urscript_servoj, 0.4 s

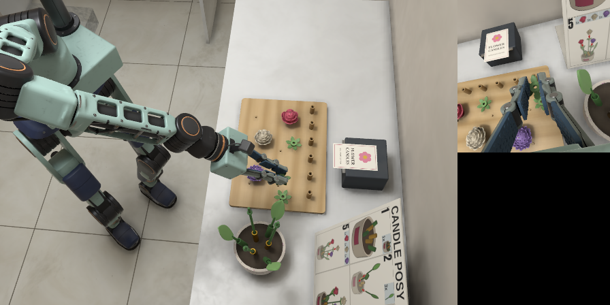R joints 38 56 53 112 34 -11 94, 651 145 167, 60 43 -67, 58 -81 0, 17. Torso joints 420. Camera 916 -268 1162, -35 34 -87, 78 62 -7
servoj([0.6582, 0.9754, 0.9217, 1.9464, 0.5885, -0.2006, 1.6428])
rq_move(224)
set_torso([0.420])

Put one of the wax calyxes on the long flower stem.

servoj([0.6310, 0.7081, 0.7171, 1.8691, 0.7098, 0.1206, 1.6818])
rq_move(233)
